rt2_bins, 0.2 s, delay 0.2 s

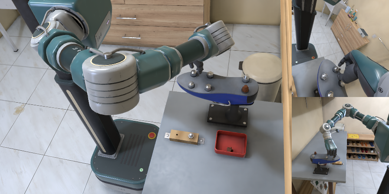R 420 -17 219, 2 0 -100, -60 80 -1, 10, tips 7 29 124, 17 63 126, 7 44 63, -10 42 57, -22 41 51. Base. Camera 545 -635 896, -29 55 -78, 95 28 -16

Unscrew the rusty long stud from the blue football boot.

0 150 121 136 154 100 86 213 128 128 128 128 128 128 127 128 132 128 128 128 128 128 129 128 128 128
